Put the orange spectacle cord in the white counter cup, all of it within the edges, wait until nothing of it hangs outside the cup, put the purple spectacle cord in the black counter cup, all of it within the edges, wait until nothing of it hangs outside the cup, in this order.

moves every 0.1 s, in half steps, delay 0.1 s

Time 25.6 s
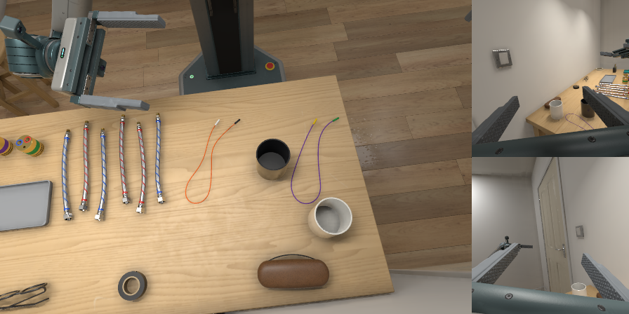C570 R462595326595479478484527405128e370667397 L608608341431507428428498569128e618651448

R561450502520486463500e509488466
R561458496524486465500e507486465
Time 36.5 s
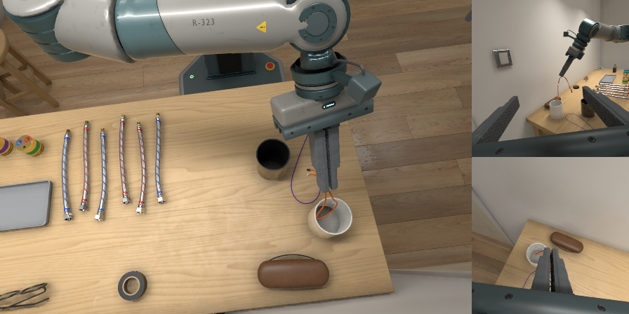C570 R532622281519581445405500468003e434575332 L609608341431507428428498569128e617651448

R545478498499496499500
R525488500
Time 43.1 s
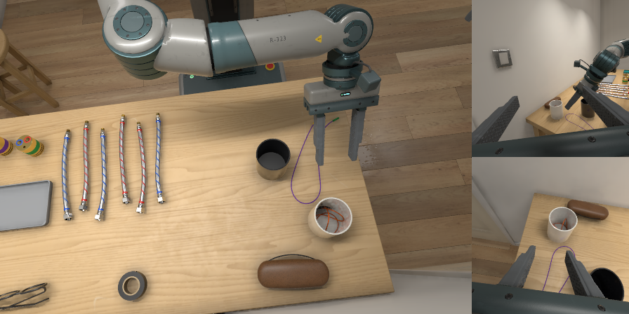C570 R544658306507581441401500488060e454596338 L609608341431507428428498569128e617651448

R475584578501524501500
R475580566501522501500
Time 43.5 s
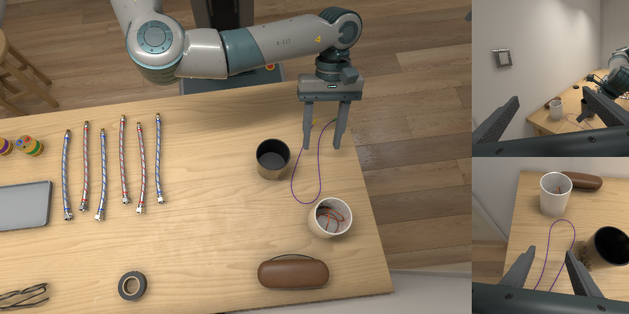C570 R540674320498581441400500504060e459610343 L609608341431507428428498569128e617651448

R484544532500512500500
R489526520
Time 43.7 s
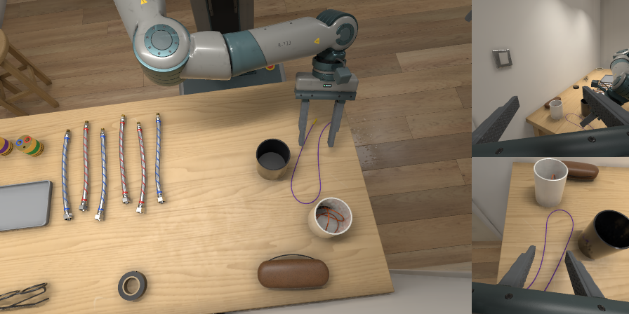C570 R539677323496581441400500508060e459611344 L608608341431507428428498569128e617651448

hold
hold
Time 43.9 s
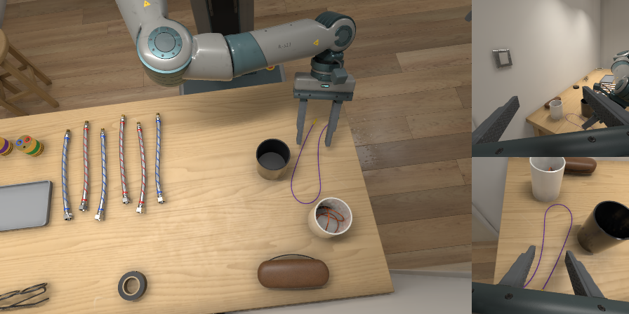C570 R538680324495581442400500510060e459614345 L609608341431507428428498569128e617651448

hold
R499498501
R500502500500502500500
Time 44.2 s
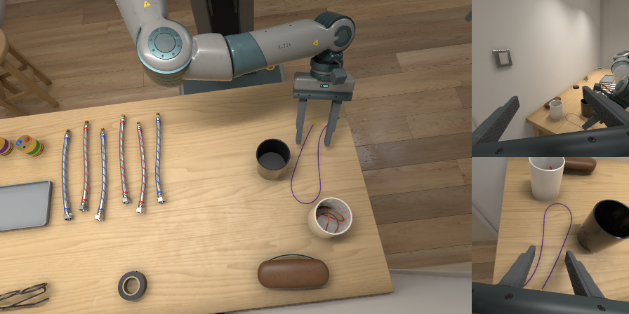C570 R538680324494581442400500510060e459614345 L608608341431507428428498569128e617651448

R500504500
R500508500
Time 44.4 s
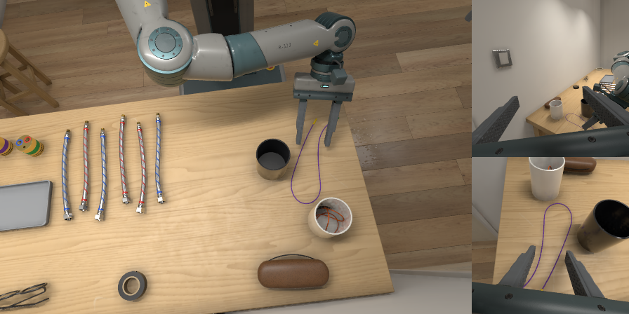C570 R538680324494581442401500510060e460614345 L608608341431507428428498569128e617651448

R500508500501500499500
R500508500
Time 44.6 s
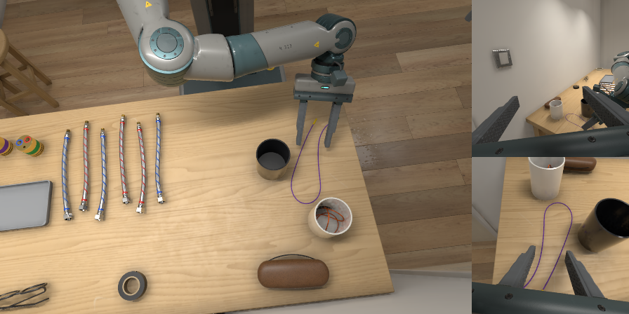C570 R538682324494581442401500510060e460614345 L609608341431507428428498569128e617651448

R500506500
R499506501
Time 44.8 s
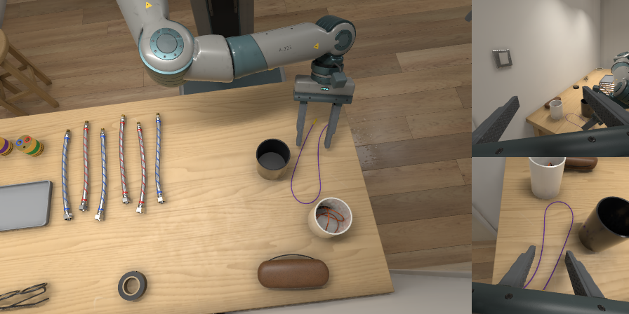C570 R538682324494582442401500510060e460615345 L608608341431507428428498569128e617651448

R499506501500500500500
R499508501
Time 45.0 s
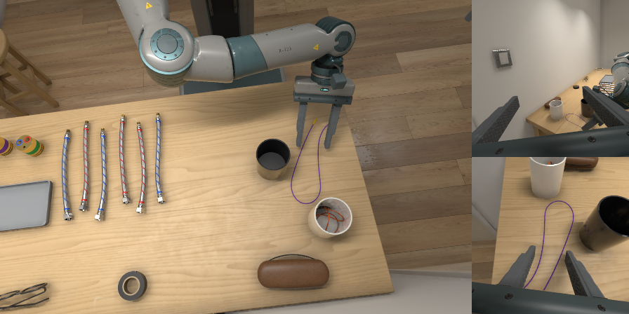C570 R538683324494582442401500510060e460615345 L608608341431507428428498569128e617651448

R499508501
R499508501
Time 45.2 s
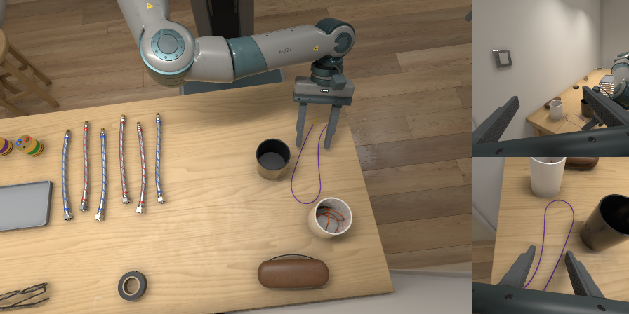C570 R538684324494582442401500511060e460616346 L608608341431507428428498569128e617651448

R499508501
R499508501
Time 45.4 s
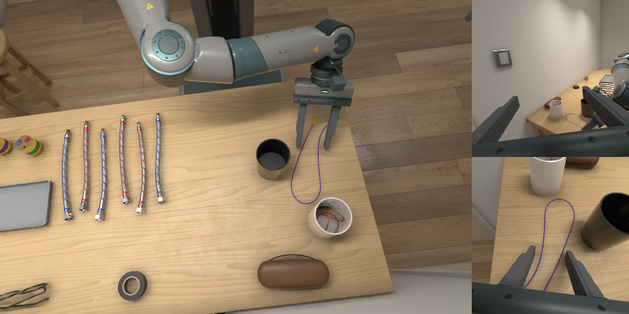C570 R539685324494582442401500511060e460616346 L608608341431507428428498569128e617651448

R499498501
hold
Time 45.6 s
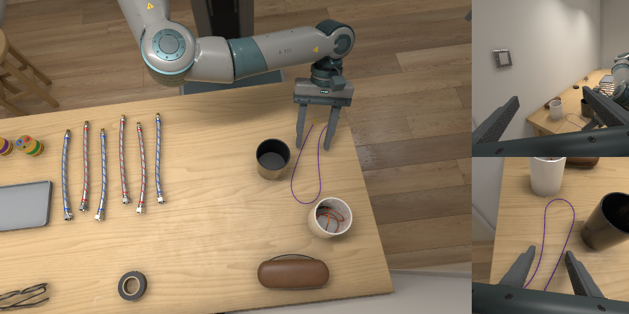C570 R539685324494581442401500511060e460616346 L608607341431507428428498569128e617651448

hold
hold
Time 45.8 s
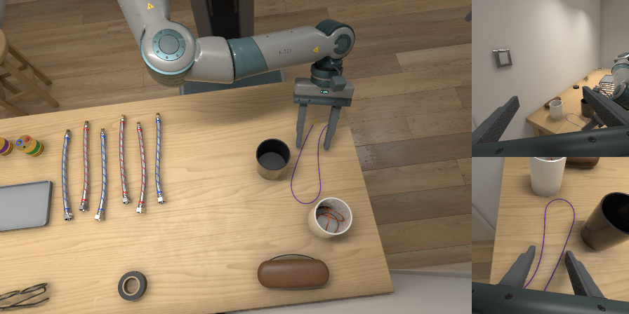C570 R539685324494582442401500511060e460616346 L608608341431507428428498569128e617651448

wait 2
R497498503
R497498503500500500460
R497498503500500500460
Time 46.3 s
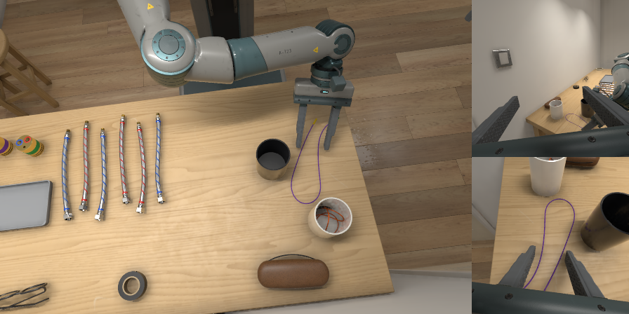C570 R539685324494582442401500510060e460616346 L608608341431507428428498569128e617651448

R499500501500500500460
R499500501500500500490
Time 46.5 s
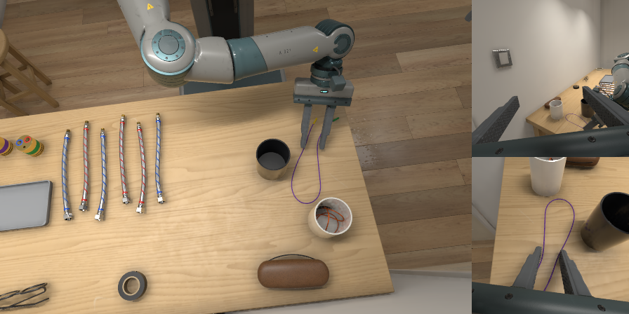C570 R539685324494582442401500510022e460616346 L608608341431507428428498569128e617651448

R499498501500500500494
hold
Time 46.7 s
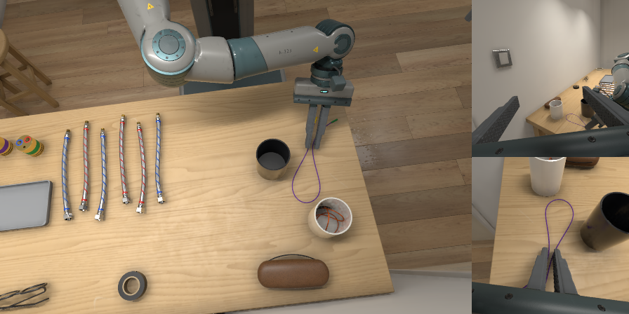C570 R539685324494582442401500510003e460616346 L608608341431507428428498569128e617651448

hold
hold
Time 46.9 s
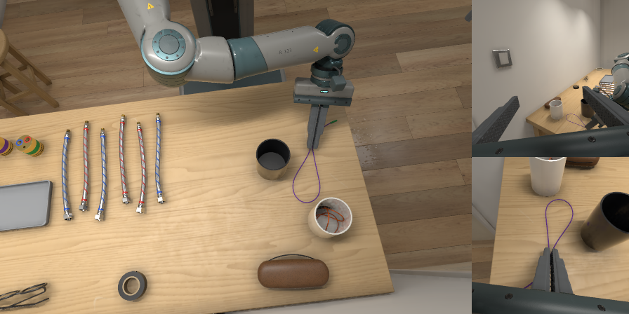C570 R539685324494582443401500510003e460616346 L609608341431507428428498569128e617651448

R494478500
R492456500
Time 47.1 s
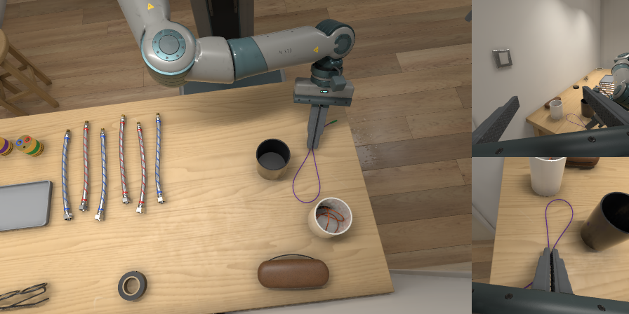C570 R538685324494582443401500510003e460616346 L609608341431507428428498569128e617651448

R487428498500496500500
R484412498500492500500
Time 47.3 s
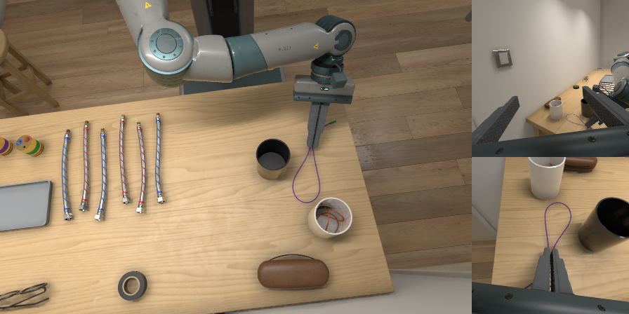C570 R538680324494582443401500510003e460614345 L608608341431507428428498569128e617651448

R482394496500486500500
R477382494500480500500
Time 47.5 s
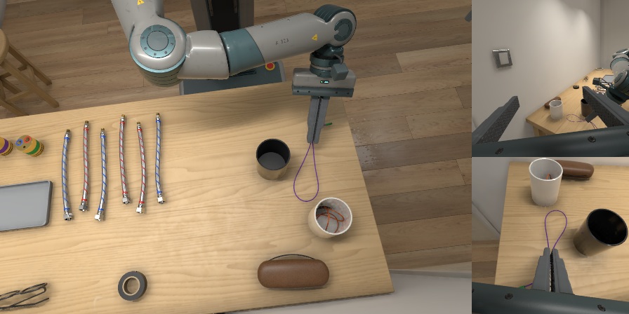C570 R537672323496582442400500507003e458611343 L608608341431507428428498569128e617651448

R475374494500476500500
R472372494501476501500
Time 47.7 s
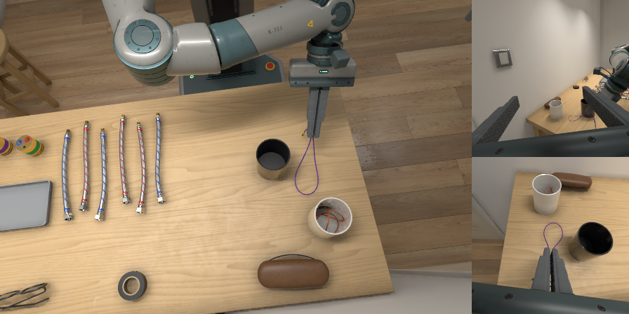C570 R535662323500582442400500501003e454605340 L609608341431507428428498569128e617651448

R469372494501476501500
R466374494501476501500e446390474
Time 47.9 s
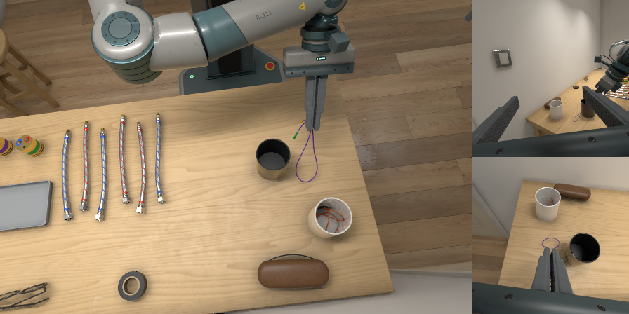C570 R532648322505582443400500491003e447594336 L608608341431507428428498569128e617651448

R462376493500476500500e437386475
R455378491500478500500
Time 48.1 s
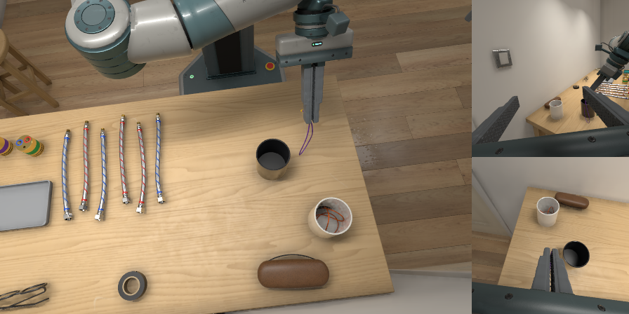C570 R529637321509582443401500484003e442583333 L609608341431507428428498569128e617651448

R446386488501478499500
R439400487503478500500
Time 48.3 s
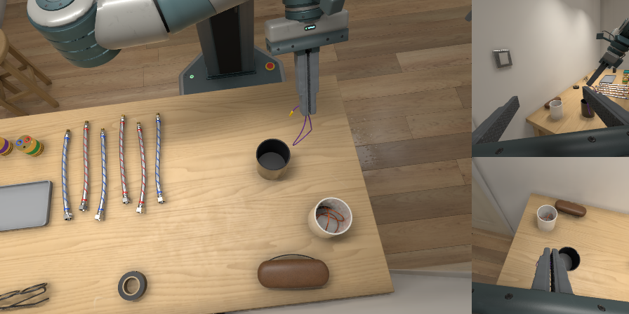C570 R526629321512582444402500479003e438579333 L609608341431507428428498569128e617651448

R435426485501482501500
R434452487500486500500
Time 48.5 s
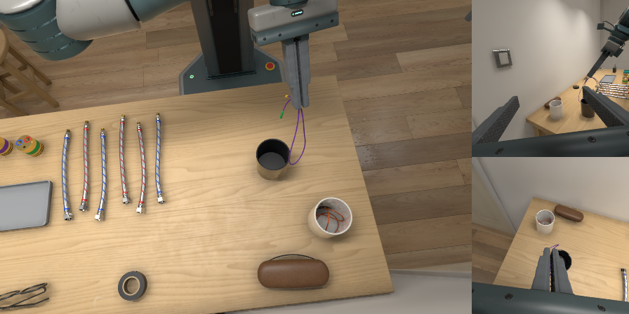C570 R519619319517582446404500471003e427571331 L608608341431507428428498569128e617651448

R444480488500490500500
R453496490
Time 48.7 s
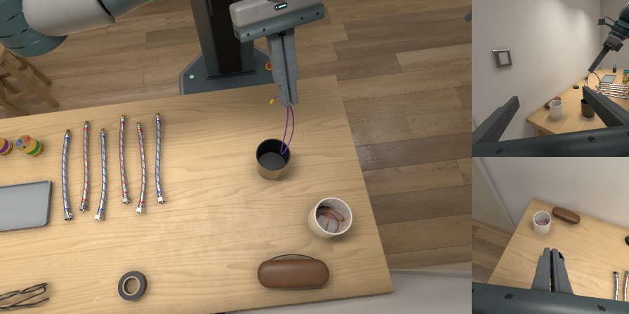C570 R515617318519582446405500468003e423570331 L608608341431507428428498569128e617651448

R472504494
hold
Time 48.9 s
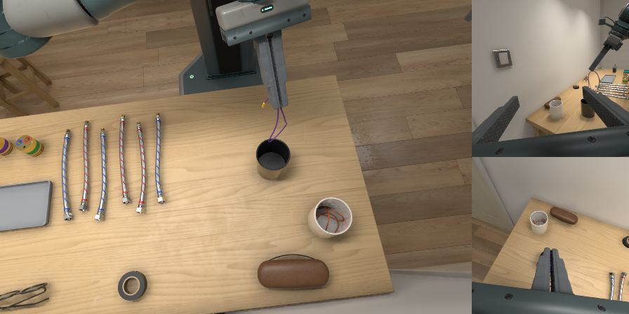C570 R511617317519582446406500466003e417570331 L608608341431507428428498569128e617651448

hold
hold
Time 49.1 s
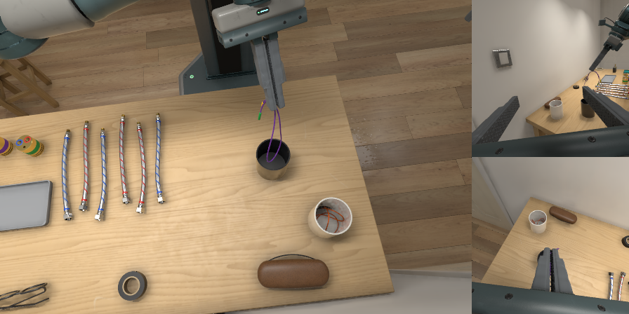C570 R510617317519582446406500466003e416571331 L608608341431507428428498569128e617651448

hold
hold
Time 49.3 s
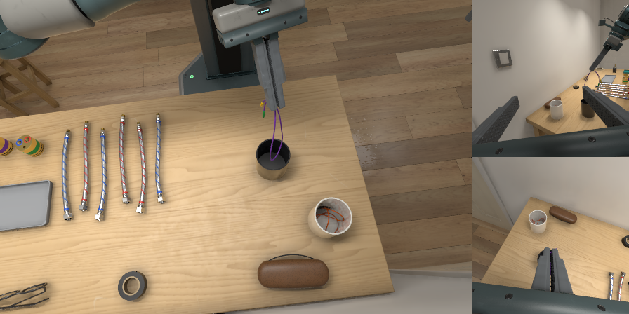C570 R511617317519582446406500466003e416571331 L609608341431507428428498569128e617651448

hold
hold
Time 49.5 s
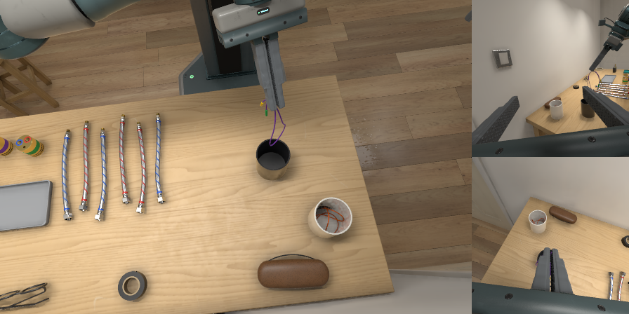C570 R510617317519582446406500467003e416571331 L608608341431507428428498569128e617651448

hold
hold
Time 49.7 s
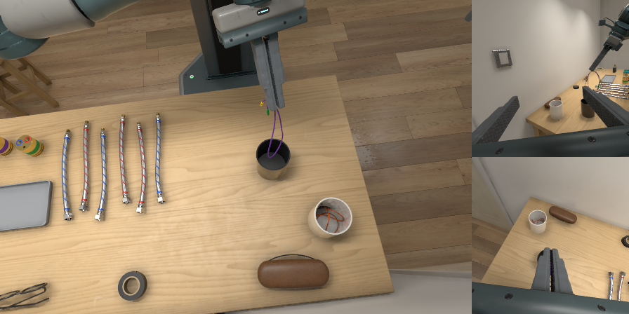C570 R510617317519582446406500467003e416571331 L608608341431507428428498569128e617651448

hold
hold
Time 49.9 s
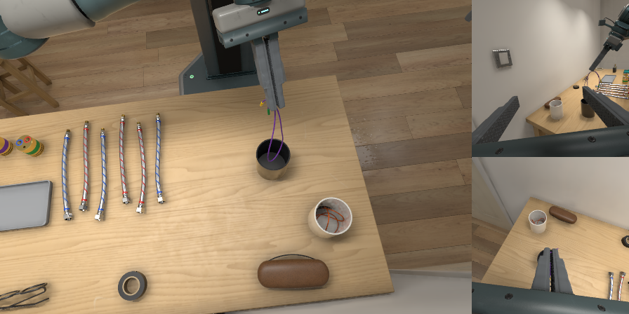C570 R511617317519582446406500467003e416571331 L608608341431507428428498569128e617651448

hold
hold
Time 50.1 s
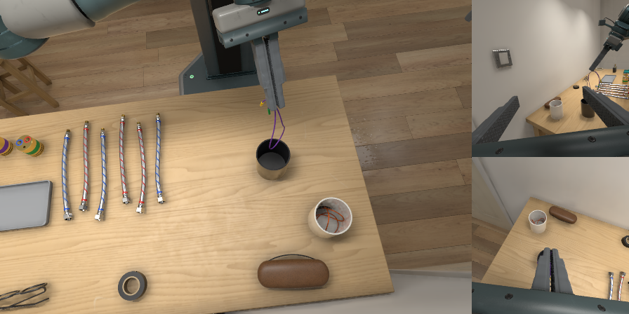C570 R511617317519582446406500467003e416571331 L608608341431507428428498569128e617651448

hold
hold
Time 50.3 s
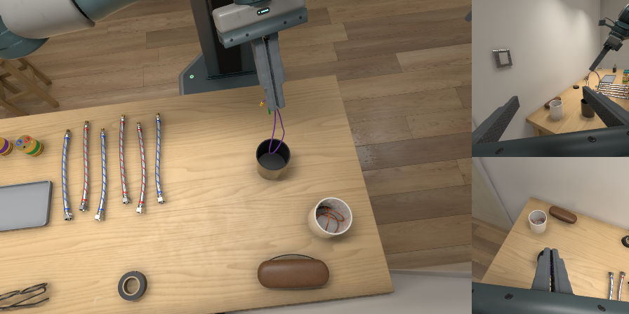C570 R511617317519582446406500467003e416571331 L608608341431507428428498569128e617651448

hold
hold
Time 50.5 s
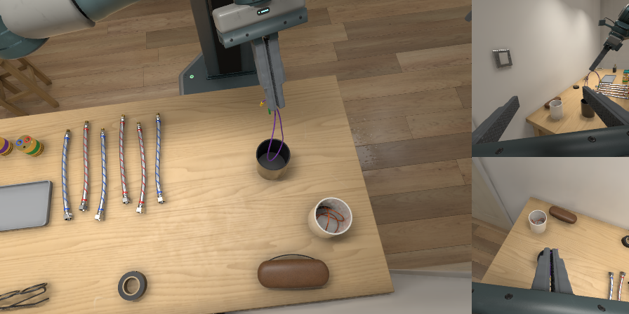C570 R511617317519582446406500467003e416571331 L608608341431507428428498569128e617651448

hold
hold
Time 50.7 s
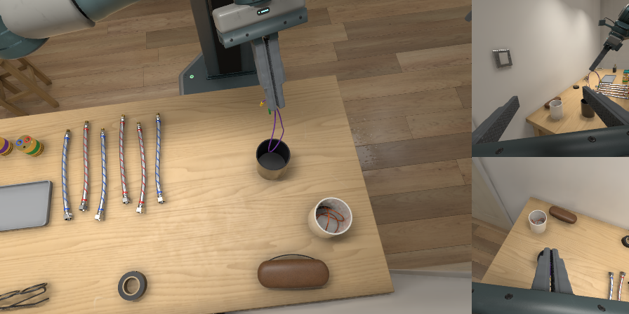C570 R511617317519582446406500467003e416571331 L608608341431507428428498569128e617651448

R491510506
R489526508
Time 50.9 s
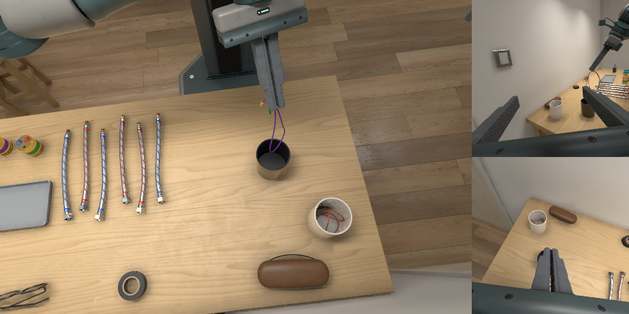C570 R510618317519582446406500467003e416571331 L609608341431507428428498569128e617651448

R486544508
R487554501
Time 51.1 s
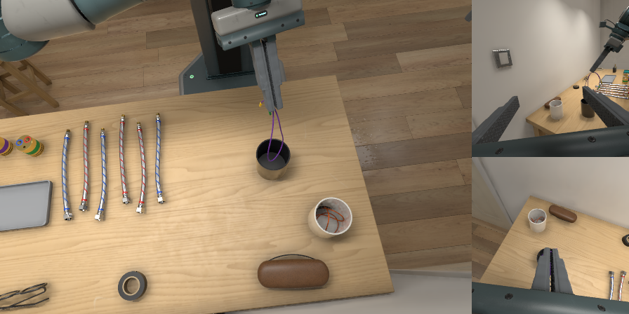C570 R509621317519582446406500467003e415573331 L608608341431507428428498569128e617651448

R494558486
R505558468
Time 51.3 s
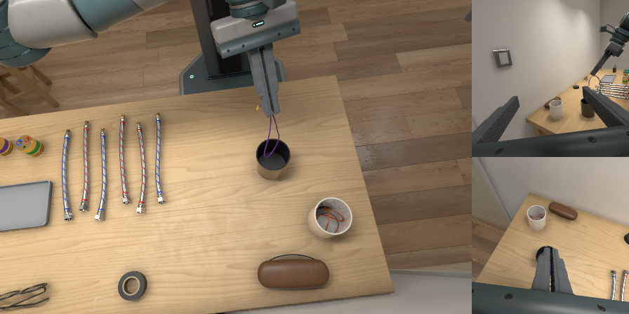C570 R509625317519582446406500466003e414575331 L608608341431507428428498569128e617651448

R513554451
R517550444
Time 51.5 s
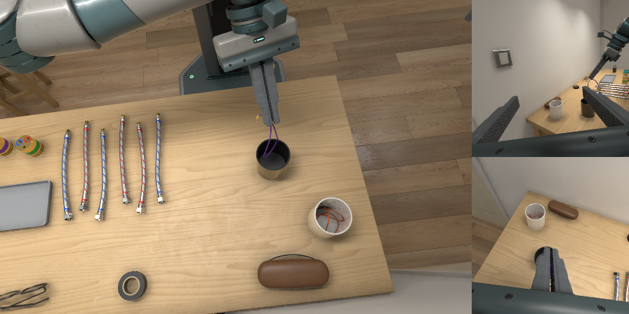C570 R509631314519582446406500467003e414579331 L608608341431507428428498569128e617651448

R519552445
R520556452
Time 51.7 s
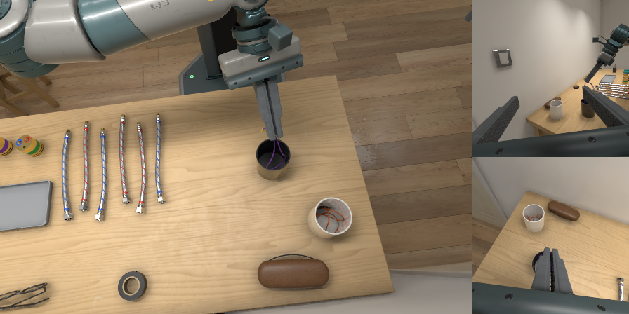C570 R511635308519582447406500467003e414582331 L609608341431507428428498569128e617651448

R519564470
R517570489
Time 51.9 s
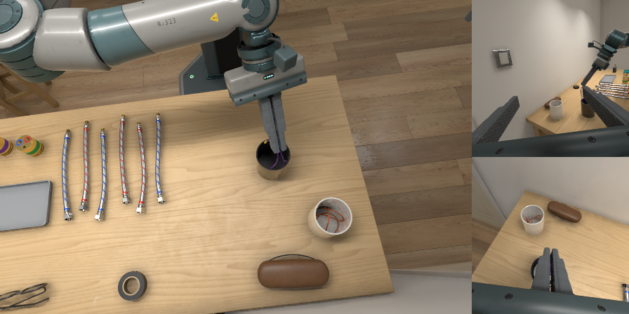C570 R513641304519583447406500467003e416585331 L608608341431507428428498569128e617651448

R508574509499500499500
R498574521
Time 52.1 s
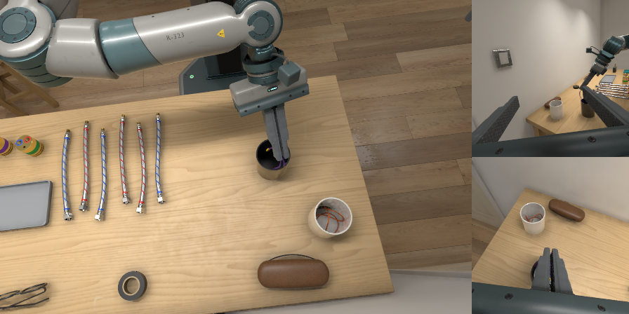C570 R515647303519582447406500467003e417589331 L608608341431507428428498569128e617651448

R490572527
R486568528
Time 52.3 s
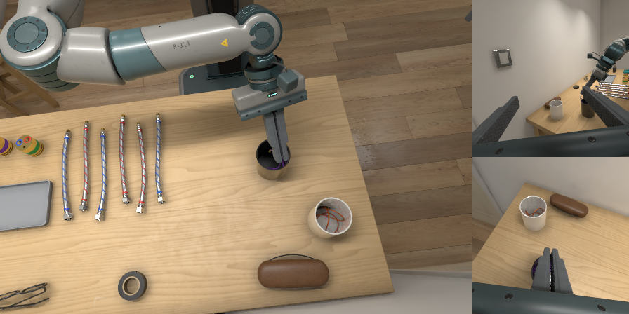C570 R515654305519582446406500467003e418593331 L609608341431507428428498569128e617651448

R487562521
R491558514
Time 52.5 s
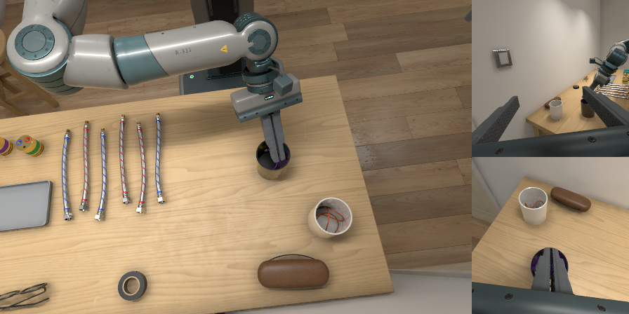C570 R513662308519582446406500467003e417599332 L608608341431507428428498569128e617651448

R497548506
R497538503
